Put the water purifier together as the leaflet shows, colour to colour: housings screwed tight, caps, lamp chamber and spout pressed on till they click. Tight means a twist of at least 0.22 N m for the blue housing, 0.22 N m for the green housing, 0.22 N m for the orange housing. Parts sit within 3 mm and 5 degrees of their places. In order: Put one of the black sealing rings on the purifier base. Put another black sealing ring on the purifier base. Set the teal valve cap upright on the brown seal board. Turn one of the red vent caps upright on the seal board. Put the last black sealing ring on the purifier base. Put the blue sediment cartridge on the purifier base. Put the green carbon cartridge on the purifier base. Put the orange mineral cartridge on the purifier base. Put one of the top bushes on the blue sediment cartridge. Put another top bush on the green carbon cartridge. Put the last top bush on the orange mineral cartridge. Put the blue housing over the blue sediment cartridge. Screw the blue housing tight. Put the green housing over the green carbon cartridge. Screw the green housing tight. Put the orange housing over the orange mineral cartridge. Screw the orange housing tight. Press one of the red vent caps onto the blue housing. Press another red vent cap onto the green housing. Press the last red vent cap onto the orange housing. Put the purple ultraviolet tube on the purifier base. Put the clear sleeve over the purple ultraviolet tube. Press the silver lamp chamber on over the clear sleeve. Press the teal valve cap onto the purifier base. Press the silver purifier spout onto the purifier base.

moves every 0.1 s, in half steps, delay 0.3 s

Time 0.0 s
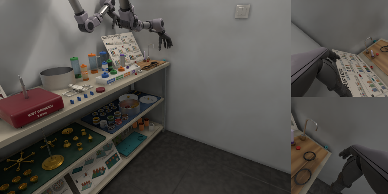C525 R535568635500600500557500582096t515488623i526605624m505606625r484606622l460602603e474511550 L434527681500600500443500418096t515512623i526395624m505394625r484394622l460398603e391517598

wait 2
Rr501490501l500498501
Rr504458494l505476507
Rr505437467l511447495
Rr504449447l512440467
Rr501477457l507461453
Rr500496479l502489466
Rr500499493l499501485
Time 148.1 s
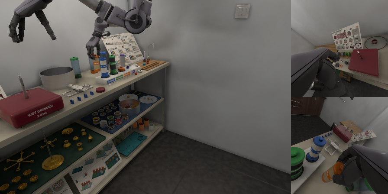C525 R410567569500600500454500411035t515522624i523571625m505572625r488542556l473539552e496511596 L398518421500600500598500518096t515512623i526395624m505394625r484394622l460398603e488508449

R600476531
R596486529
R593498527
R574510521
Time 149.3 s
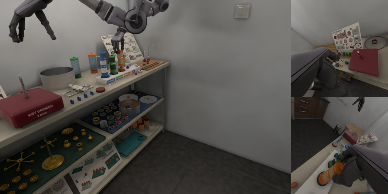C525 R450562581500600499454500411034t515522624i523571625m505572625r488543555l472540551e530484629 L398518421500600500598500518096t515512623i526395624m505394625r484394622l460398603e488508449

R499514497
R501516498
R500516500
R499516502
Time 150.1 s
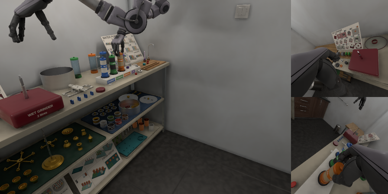C525 R450567581500600500454500411034t515522624i523571625m505572625r488543555l472540551e531488625 L398518421500600500598500518096t515512623i526395624m505394625r484394622l460398603e488508449

hold
Rt501513498i500494499m500493498
Rt500504499i500498499m500497499
R500500500t500499500i500501500m500501500
hold
Ri500501500m500501500
Rt500499500i500501500m500501500
Rt500498500i500503500m500503500
Rt500494500i501507500m500506500r500499503l500499502
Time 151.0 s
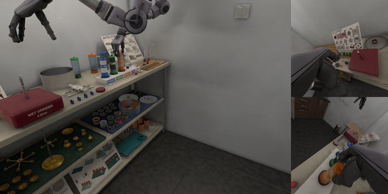C525 R450568581500600500454500411038t515519625i523572625m505574626r488543555l472540551e531489624 L398518421500600500598500518096t515512623i526395624m505394625r484394622l460398603e488508449

Rt500492500i501509500m500508500r500499505l501498505
Rt500494500r500499505l501498506
Rt500497500m500503500r500499505l500499505
Rr500499505l500500504
R500498500500498500500r500499505
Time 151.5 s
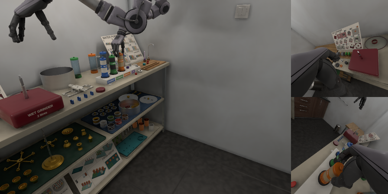C525 R450568581500600500454500411052t515513625i523580625m505581626r488542559l473538554e531489624 L398518421500600500598500518096t515512623i526395624m505394625r484394622l460398603e488508449

R496480500500496500500
R485466504500492500500
R461486515500482500500
R436518527500474500500t500502500i500498500m500498500
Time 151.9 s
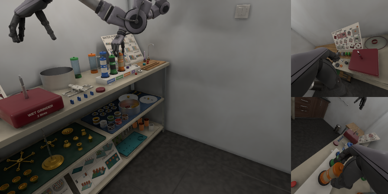C525 R450567581500600500455500411056t515511625i524582625m505582626r489540565l473538559e531489624 L398518421500600500598500518096t515512623i526395624m505394625r484394622l460398603e488508449

R435546539500470500500t500505500i500495500m500495500
R451560557500466500500t500501500i500499500m500499500
R473566571500464500500t500506499i500497500m500497499r500500499l500500499
R485566579500466500500t500501500m500498500r500499500l500499500
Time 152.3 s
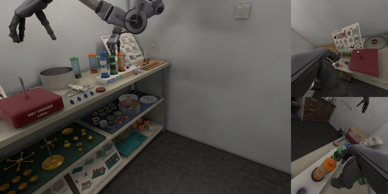C525 R441567584500600500468500405054t515512625i524581625m505581626r489540566l473538559e521489628 L398518421500600500598500518096t515512623i526395624m505394625r484394622l460398603e488508449

R495566581502466501500t500502500m500498500
R501564579502466501500t501508499i500495499m500495499r500500499l500500499
R503560573502468501500t500501500i500499500m500500499r500501500l500500501
R502554564502472501500t500499500i500501500m500501500r500500501l500500501
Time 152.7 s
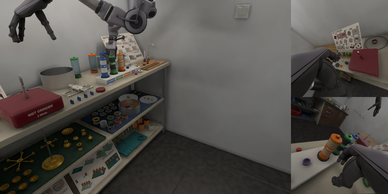C525 R435581599500600499492499400046t515516624i523578625m505578625r489540566l473537559e507495625 L398518421500600500598500518096t515512623i526395624m505394625r484394622l460398603e488508449

R502548546503480499500r500500501l500500501
R501536527503486499500
R501522512t500499500
hold
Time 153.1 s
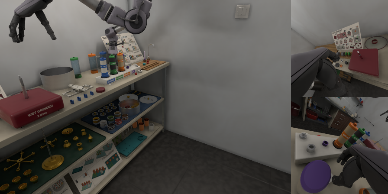C525 R436593614499600499514499401044t515518624i523576625m505577625r489540566l473537560e494499620 L398518421500600500598500518096t515512623i526395624m505394625r484394622l460398603e488508449

hold
hold
R500518500
R498534499
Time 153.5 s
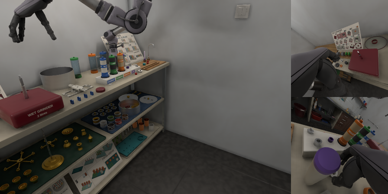C525 R436597616500600500518500402045t515517624i523577625m505577625r489540566l473537560e488501616 L398518421500600500598500518096t515512623i526395624m505394625r484394622l460398603e488508449

R499538497
R500530500t500502500i500499500m500499500
R502522501t500505500i500496500m500495500
R500514500
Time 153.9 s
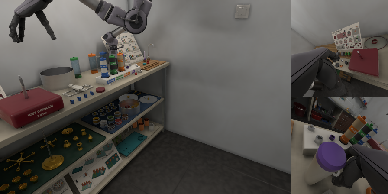C525 R436601616500600500518500402045t515517624i523577625m505577625r489540566l473537560e484502614 L398518421500600500598500518096t515512623i526395624m505394625r484394622l460398603e488508449

Rt500501500i500500501m500500501
Rt500505500i500498500m500499500r500500499l500500499
Rt501509499i500496500m500496499r500500497l500500497
Rt501512498i500494499m500494498
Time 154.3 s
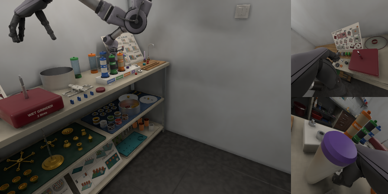C525 R436605616500600500518500402038t515521624i523574625m505573625r489540566l473537560e478502610 L398518421500600500598500518096t515512623i526395624m505394625r484394622l460398603e488508449

R500502500t501510498i499493499m500494499r500500497l500500497
Rt500507498i499494499m500495499r500500497l500500498
Rm500495499l500500498
R498494499t500507499m500495499r500500497l500500498
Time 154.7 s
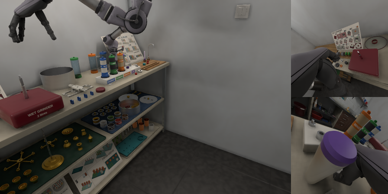C525 R436605616500600500518500402026t516529623i523571625m505570624r489540563l473537557e478502610 L398518421500600500598500518096t515512623i526395624m505394625r484394622l460398603e488508449

R496476494r500501497l500501498
R493454482500502500500i500496500m500494499l500501498
R486438457t501508498r500501498l500501498
R476430435500504500500
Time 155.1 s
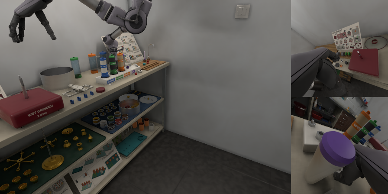C525 R435604616500600500518500402025t515529623i522569625m505569625r489540560l473537554e478502610 L398518421500600500598500518096t515512623i526395624m505394625r484394622l460398603e488508449

R470428419498504499500t501510498i500495499m500493498r500501498l500501498
R468428414498506499500
R466428413
R468428414498506499500
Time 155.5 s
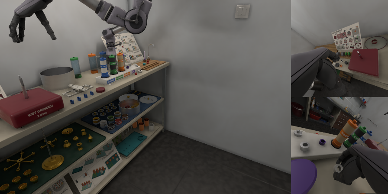C525 R432591606500600501516501401024t516529624i522568625m505569625r488541557l473539552e491502615 L398518421500600500598500518096t515512623i526395624m505394625r484394622l460398603e488508449

R467428416
R468428414498504499500
R469430410500506500500
R476434411500506500500
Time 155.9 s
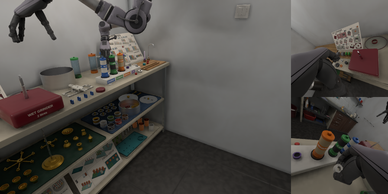C525 R425576588500600501513501401024t516529624i522568625m505568625r488542556l472539551e495504613 L398518421500600500598500518096t515512623i526395624m505394625r484394622l460398603e488508449

R488442403t500509497i500497499m500494498r500501500l500501500
R503454399498504499500t500507498i500498500m500495499
R520472400498506499500
R534490408
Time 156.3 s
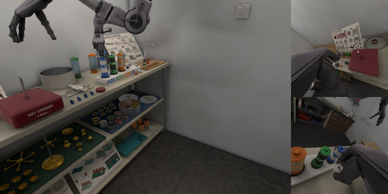C525 R420562570500600501509501400024t516529624i522567625m505568625r488542556l472539551e494508604 L398518421500600500598500518096t515512623i526395624m505394625r484394622l460398603e488508449

R534506432500502500500
R524512456500502500500
R511510481
hold
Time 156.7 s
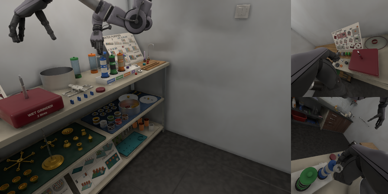C525 R424557550500600500506500400024t515529624i522568626m505568626r488543556l472540551e497514584 L398518421500600500598500518096t515512623i526395624m505394625r484394622l460398603e488508449

hold
R500500500
hold
R499504502
R498510504
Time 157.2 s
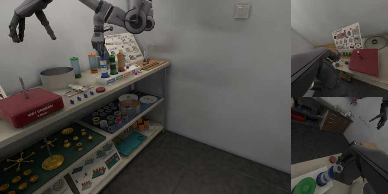C525 R426559546500600500505500400024t515529624i522568626m505568626r488543556l472540551e501515575 L398518421500600500598500518096t515512623i526395624m505394625r484394622l460398603e488508449

R498514504
R499516502
R500514500
R500510500
hold
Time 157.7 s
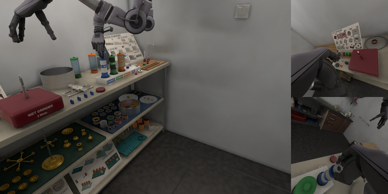C525 R426560546500600500505500400024t515529624i522568626m505568626r488543556l472540551e501515576 L398518421500600500598500518096t515512623i526395624m505394625r484394622l460398603e488508449

hold
hold
Rt501505499i500498499m500496498
Rt500502500i500499500m500499500
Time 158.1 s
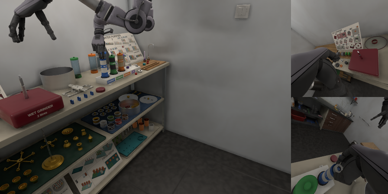C525 R426562546500600500506500400024t515529624i522568626m505568626r488543556l472540551e501515576 L398518421500600500598500518096t515512623i526395624m505394625r484394622l460398603e488508449

Rt500499500i500501500m500501500
hold
Rt500499500i500501500m500501500
Ri500502500m500501500
